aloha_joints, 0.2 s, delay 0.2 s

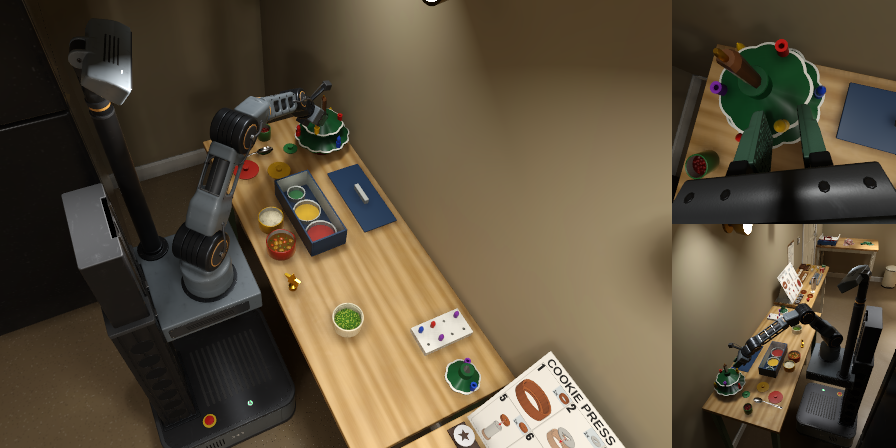R joints -39 35 84 -27 24 -143, 576 378 193, 60 26 -76, 40 -92 0, 28. Torso joints 484. Base. Camera -36 -858 1397, 31 53 -79, 90 -44 6
[-0.686, 0.605, 1.466, -0.469, 0.416, -2.497, 0.30, 0.484, 0.000, 0.000, 0.000]

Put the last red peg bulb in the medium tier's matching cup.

[-0.571, 0.487, 1.649, -0.567, 0.325, -2.469, 0.30, 0.484, 0.000, 0.000, 0.000]
